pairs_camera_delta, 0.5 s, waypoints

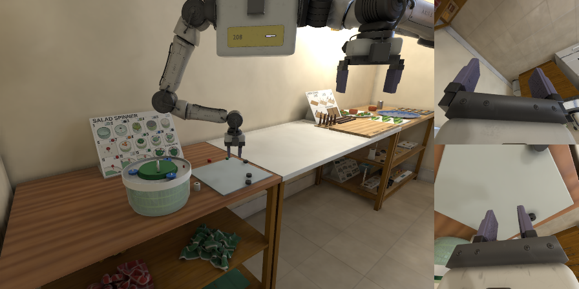R 82 47 1116, 1 95 32, 100 -2 3, 40. L 348 -135 545, 1 95 32, 98 4 -17, 94. Base. Camera 498, -1 -95 -32

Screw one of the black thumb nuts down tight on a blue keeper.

R: position x=+68 y=+3 z=+95 rotation rx=-0.1 ry=+21.5 rz=+7.3 | L: position x=+0 y=+0 z=+0 | base forward=+0 left=+0 turn_left=+0.0
